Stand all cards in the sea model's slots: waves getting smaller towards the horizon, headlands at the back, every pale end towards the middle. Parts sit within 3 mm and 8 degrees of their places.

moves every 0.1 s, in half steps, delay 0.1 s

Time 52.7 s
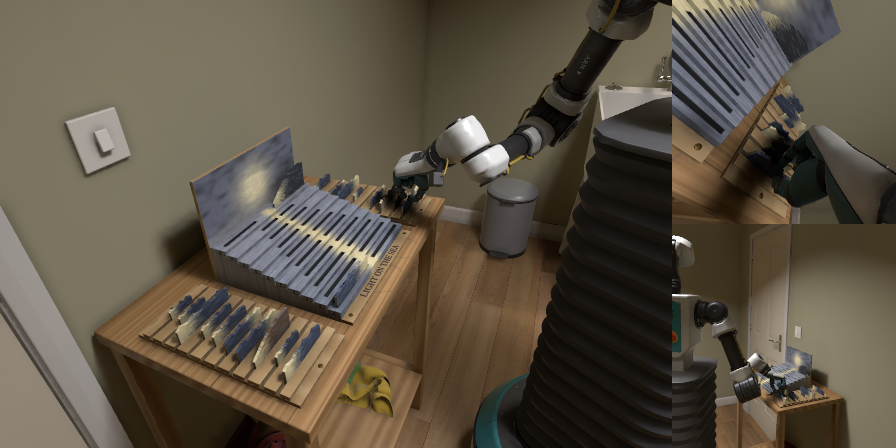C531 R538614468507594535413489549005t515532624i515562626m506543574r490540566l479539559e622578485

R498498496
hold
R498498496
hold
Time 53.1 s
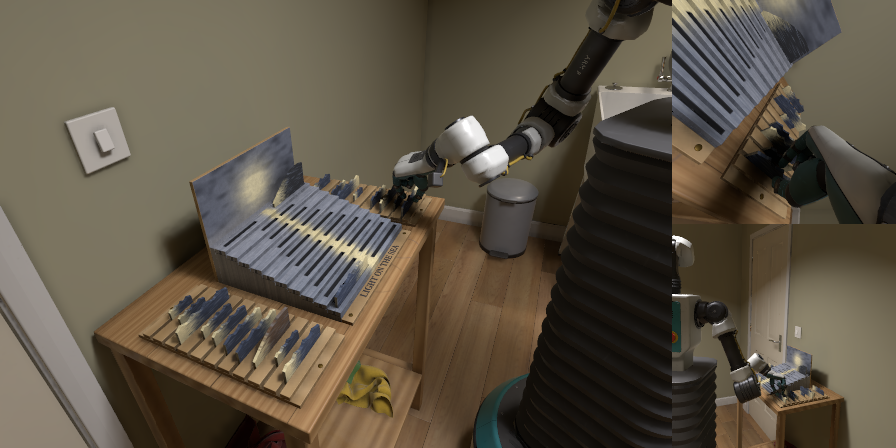C531 R538614468508593535413489549005t515532624i515562626m506543574r490540566l479539559e622578484

hold
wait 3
Rt500504500i501495500
hold
Rt500504500i501495500
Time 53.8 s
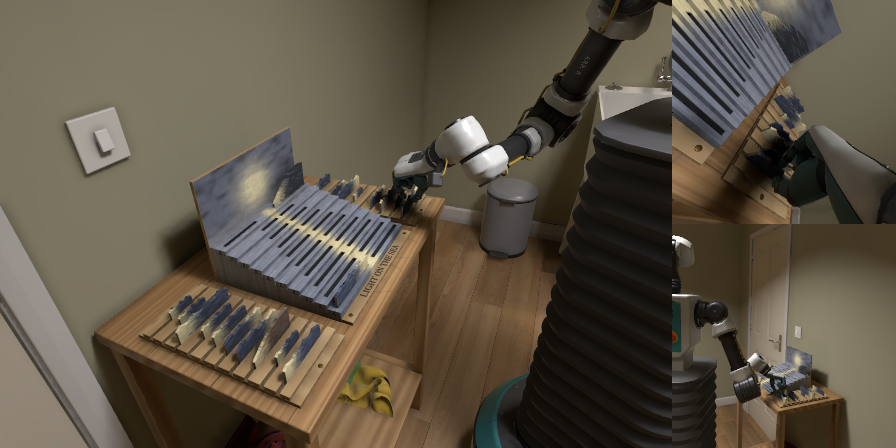C531 R538614468507594535413489549001t515535624i516558626m506543574r490540566l479539559e622578484

Rt500504500i500495500
Rt500504500i500495500
Rt500504500i501494499
Rt500502499i501496498
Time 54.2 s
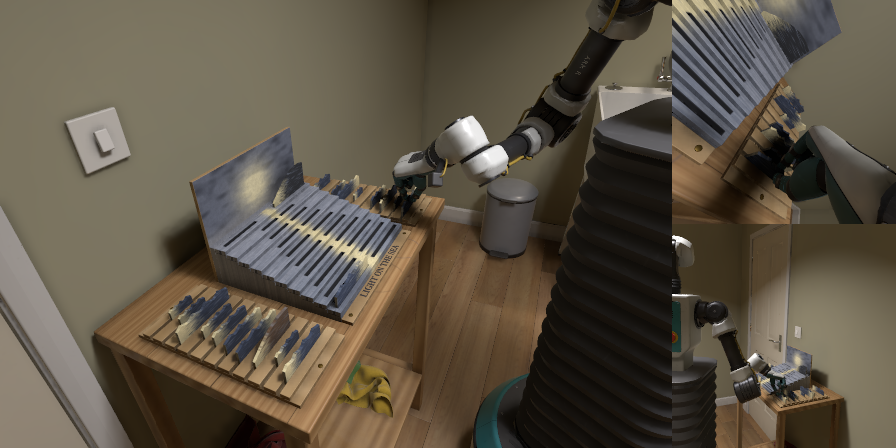C531 R538614468507594535413489549000t515538625i516555626m506543574r490540566l479539559e622578484

Rt500506498i501492497m500500497r500500498l500500498
R500492498t501507497r500500497
R500476498m500500497l501500497
R493462489500504502500t501507498m500500497r500500497
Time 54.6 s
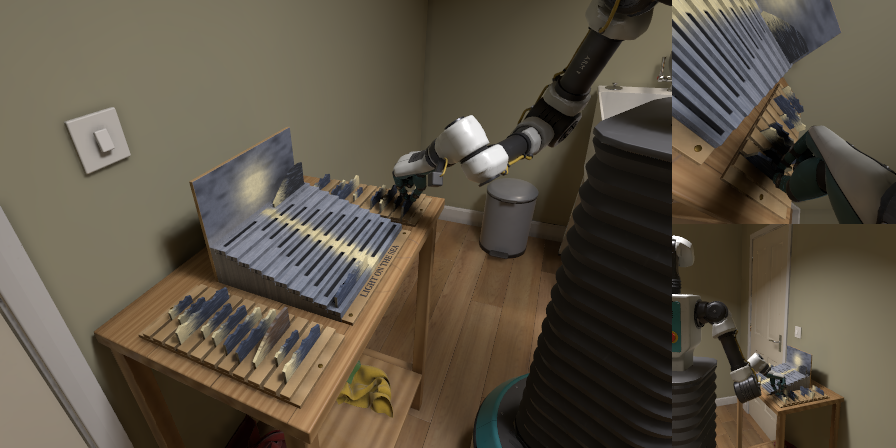C531 R538613468507594535413489549000t515538624i516554626m506543572r490540563l479539557e621577485

R479460468500514506500m500500497r500500497l501501498
R463466439499522510500m500500497l500500498
R445474410497520508500m500500497r500500497l500500498
R433478393495514506500
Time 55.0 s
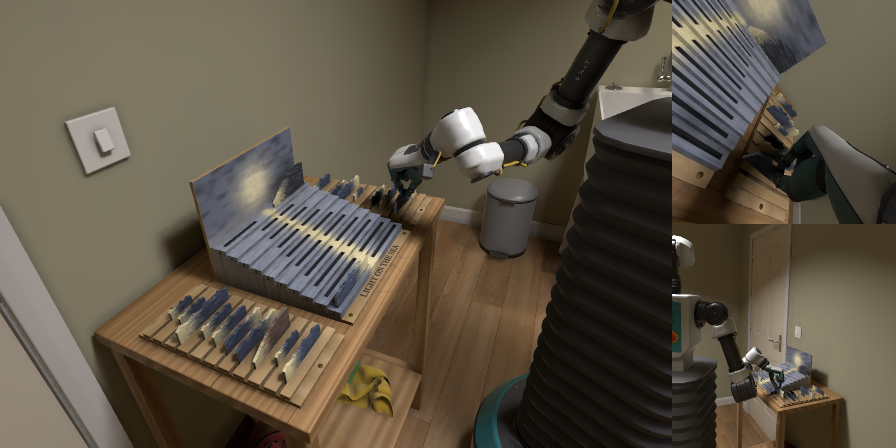C531 R531606458506594533420485558000t515538624i516554626m507544568r490540560l479539555e615584467

R426484384494506502500m500500497r500501498l500501498
R426486382494502500500
R428488379496496498500
R428488377498494498500m500501499r500501499l500501499
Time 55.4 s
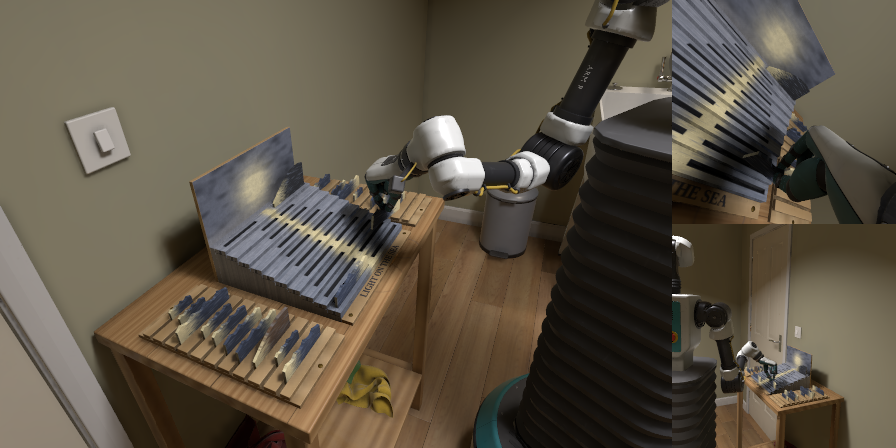C531 R517604435507595529422487561000t515538624i516554626m507544565r490541558l479540553e602585439

R428490373500490496500
R427488371502488496500
R430488375505484494500
R439488389507484493500
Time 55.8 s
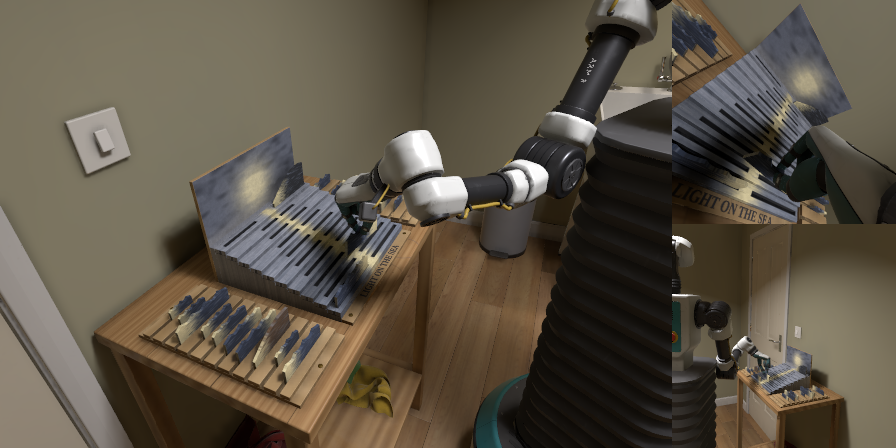C531 R504602413508595531418489556000t515538624i516554626m507545564r490542558l478541552e593578422

R453488414511488493500
R471496442511492493500
R488512473510496495500
R499522492
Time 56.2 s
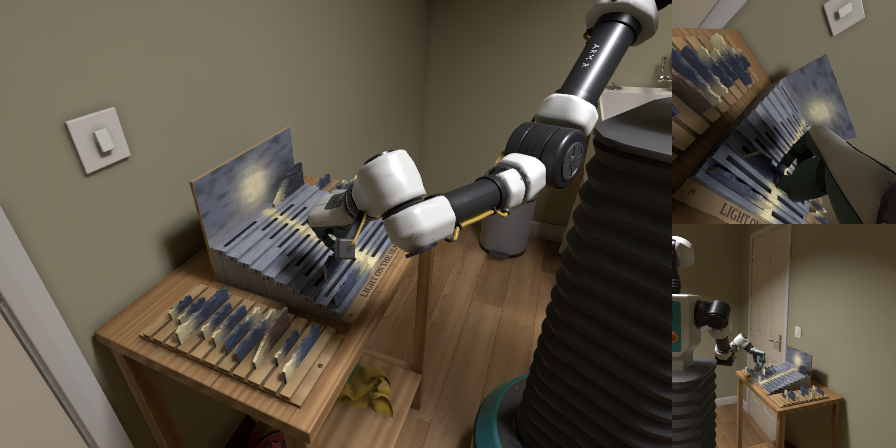C531 R495602397511591539413490548000t515538624i516554626m507545564r490542558l478541552e581565406

hold
hold
hold
hold
hold
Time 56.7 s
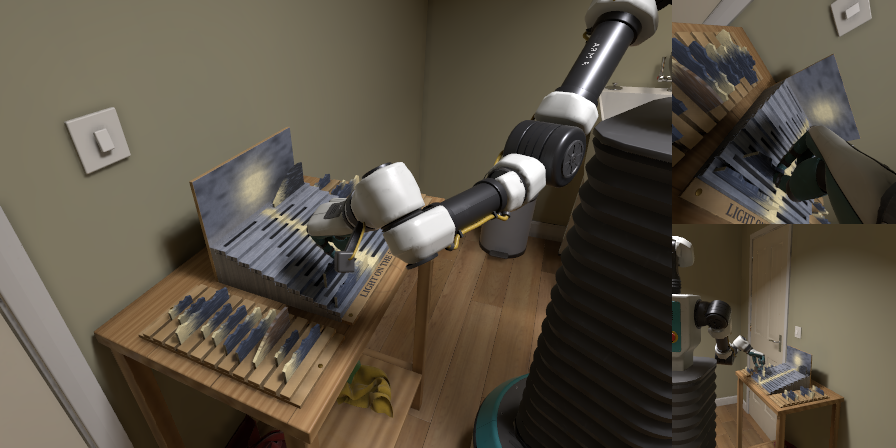C531 R495604397511591540413490548000t515538624i516554626m507545564r490542558l478541552e582565406

hold
R504496502
hold
R504496502
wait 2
R500506498506502498500
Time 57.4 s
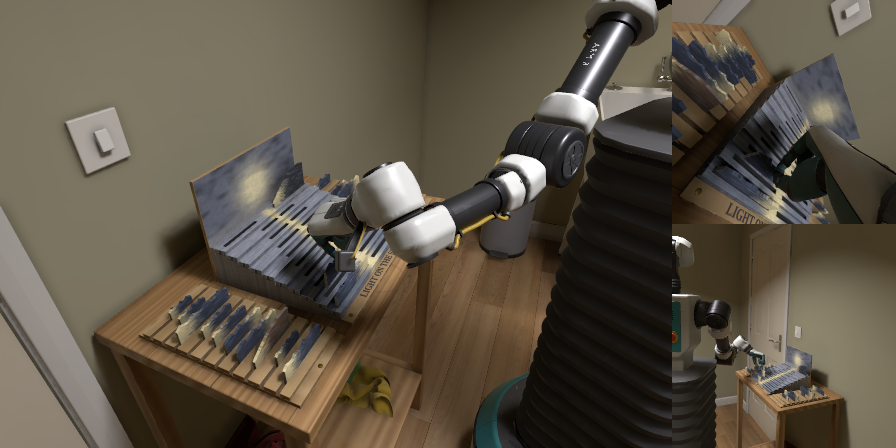C531 R495604398511591539413490548000t515538624i516554626m507545564r490542558l478541552e582565406

R498516496511502493500
R500516496
R502510496504500498500
R504506500
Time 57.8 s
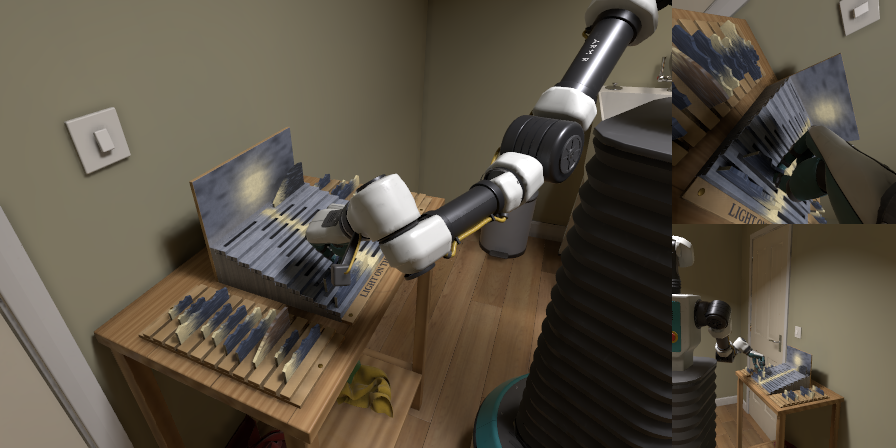C531 R495607397514589544413490548000t515538624i516554626m507545564r490542558l478541552e579562404

R504506500
R504508500
R502508498
R500504494
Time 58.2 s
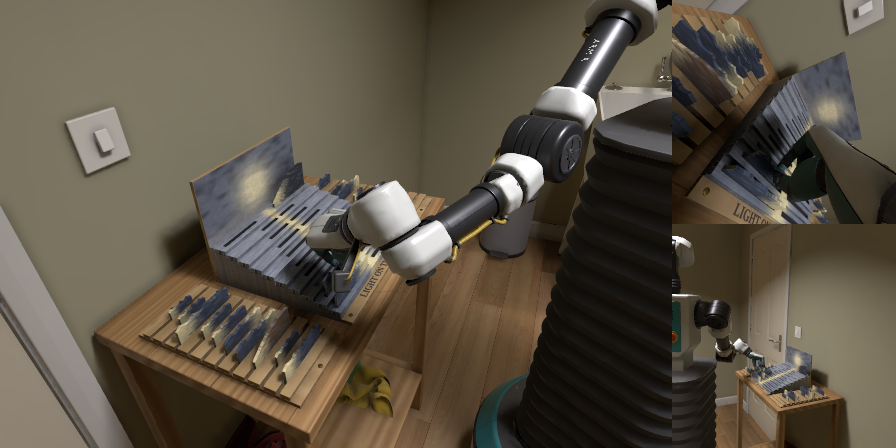C531 R495609397514589544413490548000t515538624i516554626m507545564r490542558l478541552e579562404

R497500492498500502500
R500500496494500504500
R504500502490500505500
R506504505488500505500
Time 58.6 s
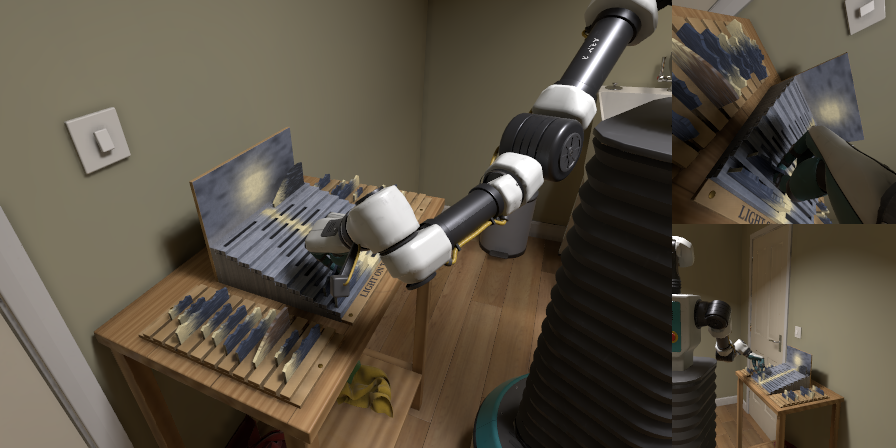C531 R494610397513590542413490549000t515538624i516554626m507545564r490542558l478541552e580563405

R506502505488500505500
R504500504492500505500
hold
hold
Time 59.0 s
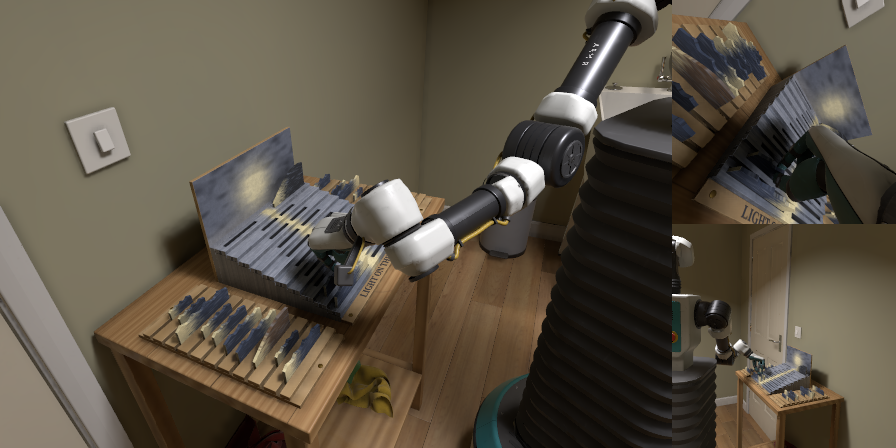C531 R495611397510593536413490549000t515538624i516554626m507545564r490542558l478541552e582566407

hold
Rt501504499i501496499
Rt501500500i500499500
Rt500498500i500502500
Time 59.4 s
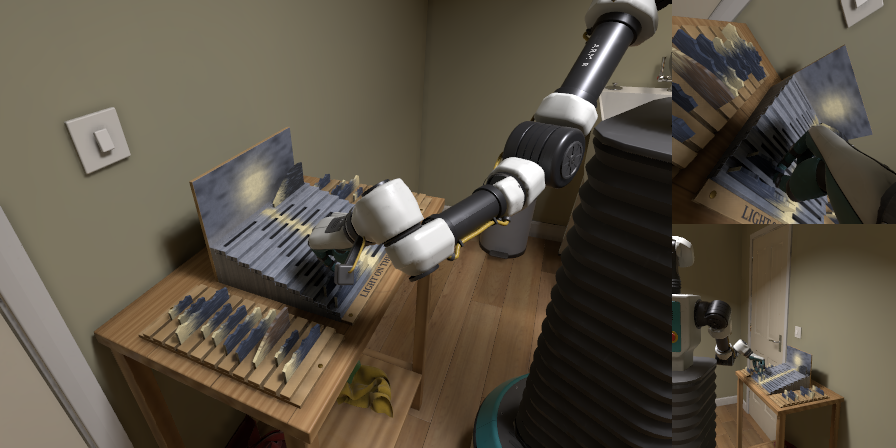C531 R495611397510593536414490549000t515538624i516554626m507545564r490542558l478541552e582566407

Rt500496500i499504500
Rt500495500i499507499m500500502r500500502l500500502
Rm500499505r500498503
Rt500499500i500504500m500500504r500499506l501497503
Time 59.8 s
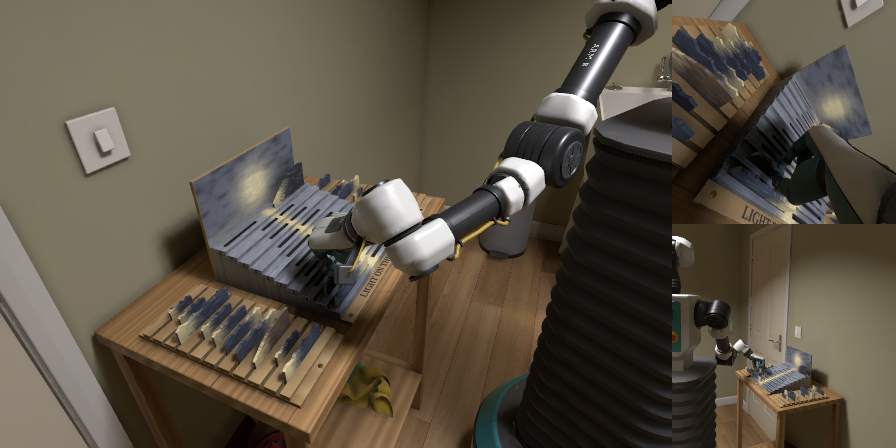C531 R495611397510593536414490549004t515533624i516560625m507544567r490541559l478541553e582566407

Ri500501500m500499506l501498503
Rm500500505r500500504l500499502
R504494500m500499504l500499502
R506484500r500500502l500500502
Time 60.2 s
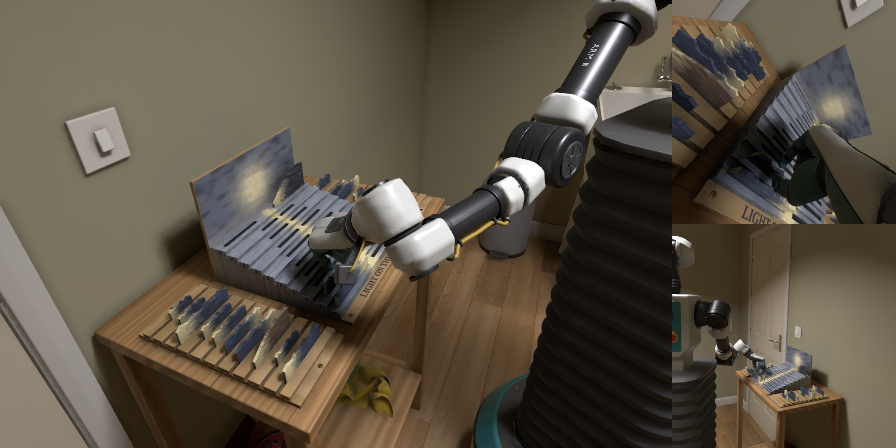C531 R495611397510593536414490549004t515533624i516561625m507544573r491540565l479539557e582566407

R506470500m500500501
R505462514498502500500l500500502
R505464538492506501500
R506474576490510503500l500500501
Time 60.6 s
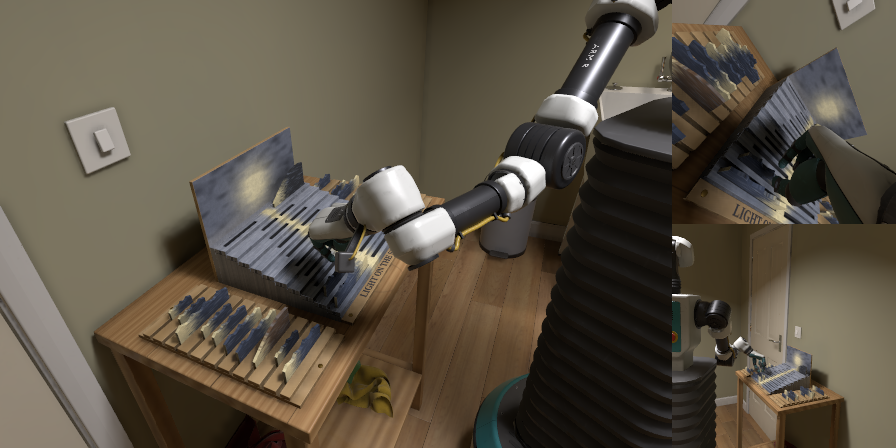C531 R495606400510593534414491551004t515533624i516561625m507543574r491540566l479539559e583567409

R507480612492512505500
R509486636496514504500
R510490648500514504500
R510494646502510504500
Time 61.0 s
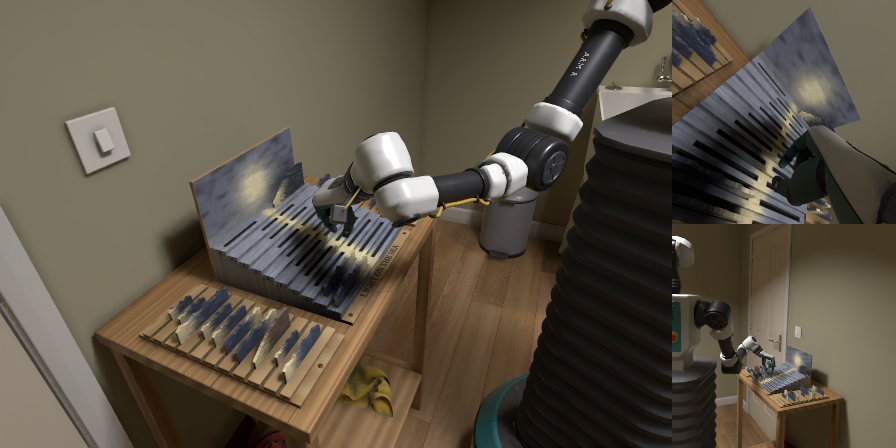C531 R497603424510595529419491558004t515533624i516561625m507543574r491540566l478539559e584575427

R512494646504506504500
R512496644506504504500
R511496640508502503500
R511500638508498501500
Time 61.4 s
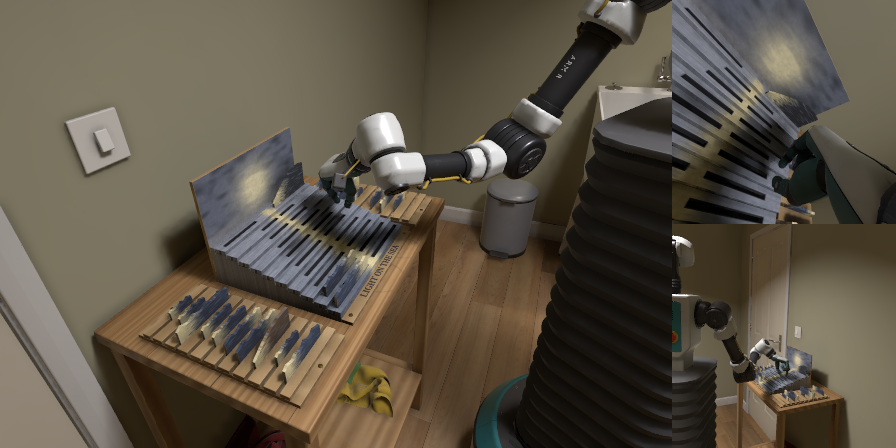C531 R498603453509594532421487560004t515533624i516561625m507543574r491540566l478539559e586578452

R513504635508494499500
R513510629506490496500
R510516622504486494500
R508520596500484494500
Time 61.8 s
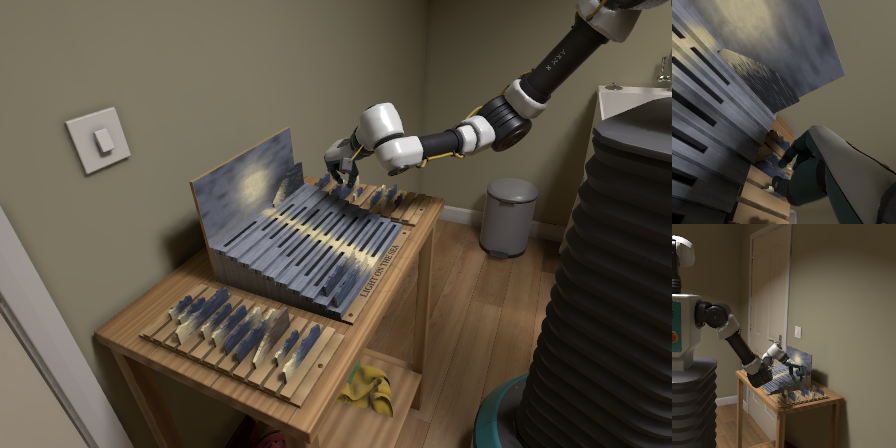C531 R500606479509593536417487555004t515533624i516561625m507543574r491540566l478539559e590571480

R507526558496486496500
R506528524496490498500
R502528504
R502522498500498500500
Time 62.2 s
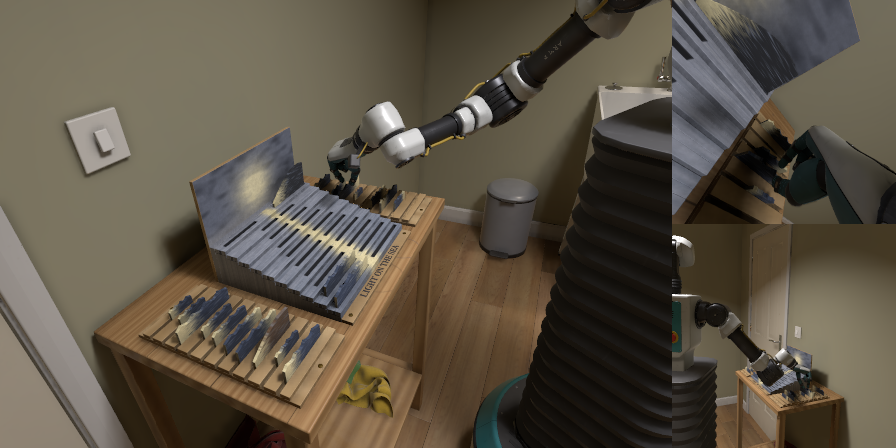C531 R501612487508593535413489549004t515533624i516561625m507543574r491540566l478539559e593566490

hold
hold
hold
hold
R500498498
